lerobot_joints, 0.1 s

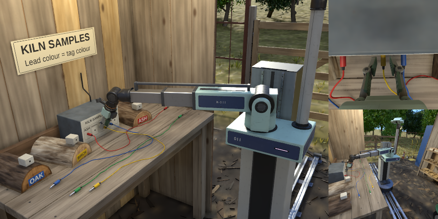R joints 73 88 141 155 -8 -62 18, 273 -827 934, 1 -46 -89, -100 -2 0, 34. Torso joints 671. Base. Camera 1427 409 1680, -76 -53 -37, -56 83 -4
{"j1.pos": 73.0, "j2.pos": 88.1, "j3.pos": 140.8, "j4.pos": 154.9, "j5.pos": -8.2, "j6.pos": -61.9, "j7.pos": 18.3, "grip.pos": 35, "t1.pos": 670.8, "forward.pos": 0.0, "left.pos": 0.0, "turn_left.pos": 0.0}

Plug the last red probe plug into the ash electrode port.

{"j1.pos": 72.8, "j2.pos": 89.0, "j3.pos": 137.6, "j4.pos": 151.7, "j5.pos": -8.3, "j6.pos": -62.8, "j7.pos": 18.6, "grip.pos": 35, "t1.pos": 670.8, "forward.pos": 0.0, "left.pos": 0.0, "turn_left.pos": 0.0}
